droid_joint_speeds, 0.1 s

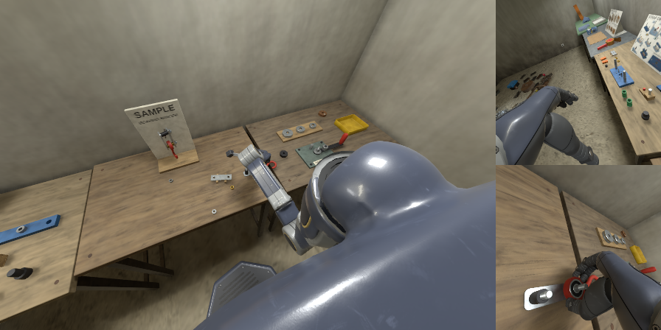R joints 49 13 -44 92 -25 -81 48, 453 -381 850, -10 -9 -99, 57 -82 2, 36, tips 16 20 124, 24 71 125, 5 72 125, -10 43 56, -22 42 51. L joints 99 103 -65 119 68 -107 107, 341 479 1214, 25 8 -97, -3 -100 -9, 96, tips 15 12 123, 21 -106 124, 4 -106 125, -13 -107 122, -28 -104 102. Torso joints 654. Base. Head -36 53. Camera 92 -43 1508, 49 -36 -80, -59 -81 0

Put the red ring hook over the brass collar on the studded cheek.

[0.00, 0.00, 0.00, 0.00, 0.00, 0.00, 0.00, 0.67, -0.011, -0.121, 0.020, 0.007, 0.061, 0.010, 0.000, 0.071, 0.020, 0.000, 0.000, 0.000, 0.000, 0.000, 0.000, 0.00, 0.00, 0.00, 0.00, 0.00, 0.00, 0.00, 0.00, 0.000, 0.000, 0.000, 0.000, 0.000, 0.000, 0.000, 0.000, 0.000, 0.000, 0.000, 0.000, 0.000, 0.000, 0.000, 0.000, 0.000, 0.000, 0.00, 0.00, 0.00]
